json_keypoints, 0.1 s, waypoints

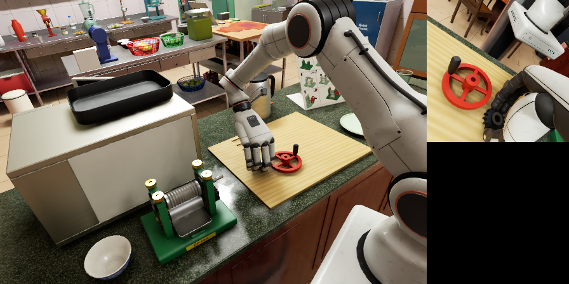R 522 -211 33, 0 0 -100, -91 41 0, 42, tips 22 33 177, 30 96 178, 6 97 178, -18 86 173, -39 94 155. Base. Camera 124 412 626, 58 -59 -56, -75 -66 -9
{"arm": {"points": [521.5, -211.9, 153.0, 550.2, -224.1, 33.1, 493.5, -198.7, 33.0], "thumb": [21.7, 33.2, 176.5], "index": [30.3, 95.6, 178.1], "middle": [5.9, 97.5, 178.1], "ring": [-17.8, 85.9, 173.1], "little": [-39.2, 94.3, 155.3]}, "base": [0.0, 0.0, 0.000]}

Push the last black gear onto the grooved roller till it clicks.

{"arm": {"points": [521.6, -212.5, 151.7, 541.2, -220.2, 31.8, 503.4, -203.7, 31.6], "thumb": [24.8, 74.2, 163.3], "index": [28.7, 75.5, 171.9], "middle": [5.8, 85.4, 173.9], "ring": [-17.8, 90.9, 173.1], "little": [-39.2, 94.0, 155.3]}, "base": [0.0, 0.1, 0.000]}
